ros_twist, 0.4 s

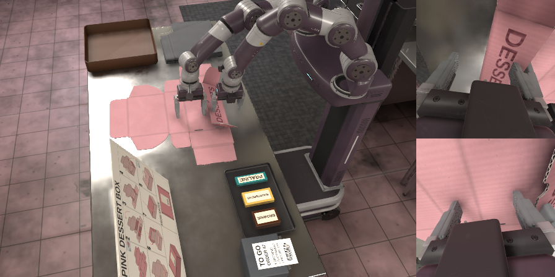R 605 20 19, 4 17 -99, -100 3 -3, 94. L 464 38 38, 5 -14 -99, 100 -5 5, 93. Base. Camera 791 1061 1086, -16 -63 -76, -97 23 1

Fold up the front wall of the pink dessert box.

right_twist: {linear: {x: 0.002, y: 0.000, z: -0.002}, angular: {x: 0.00, y: 0.00, z: 0.00}}
right_gripper: {position: 0.094}
left_twist: {linear: {x: 0.002, y: 0.000, z: -0.001}, angular: {x: 0.00, y: 0.00, z: 0.00}}
left_gripper: {position: 0.094}
cmd_vel: {linear: {x: 0.000, y: 0.000}, angular: {z: 0.000}}
